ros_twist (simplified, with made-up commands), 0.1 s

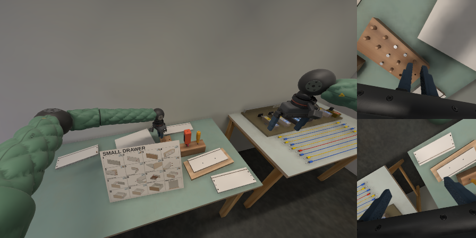R 561 -476 421, 0 0 -100, 1 100 0, 110. L 833 132 87, 0 0 -100, 71 71 0, 17. Base. Camera 150 -5 801, 78 0 -62, 0 -100 0

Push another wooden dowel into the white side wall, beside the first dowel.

right_twist: {linear: {x: -0.003, y: 0.003, z: 0.002}, angular: {x: 0.00, y: 0.00, z: 0.00}}
right_gripper: {position: 0.110}
left_twist: {linear: {x: 0.003, y: -0.010, z: -0.052}, angular: {x: 0.00, y: 0.00, z: 0.00}}
left_gripper: {position: 0.017}
cmd_vel: {linear: {x: 0.000, y: 0.000}, angular: {z: 0.00}}
